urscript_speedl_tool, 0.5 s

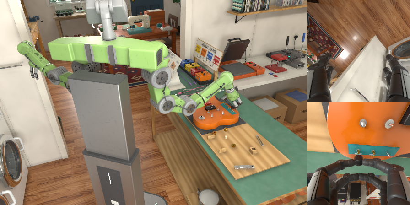R 498 860 1316, 37 91 19, -44 0 90, 14, tips 18 -14 130, 18 15 131, -18 5 130, -18 -5 129. L -858 661 1596, -6 84 54, -47 45 -76, 126, tips 18 74 147, 18 -74 147, -18 -74 147, -18 74 147. Base. Camera 966, -3 52 85, 100 5 0

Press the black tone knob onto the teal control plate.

speedl(in_tool([0.000, 0.000, 0.000, 0.00, 0.00, 0.00]), a=5) # right
rq_move(255) # right
set_thumb([0.000, 0.000, 0.000]) # right
set_index([-0.002, 0.000, 0.000]) # right
set_middle([0.000, 0.000, 0.000]) # right
set_ring([0.000, 0.000, 0.000]) # right
speedl(in_tool([0.000, 0.000, 0.000, 0.00, 0.00, 0.00]), a=5) # left
rq_move(0) # left
set_thumb([0.000, 0.000, 0.000]) # left
set_index([0.000, 0.000, 0.000]) # left
set_middle([0.000, 0.000, 0.000]) # left
set_ring([0.000, 0.000, 0.000]) # left
set_base([0.000, 0.000, 0.000])
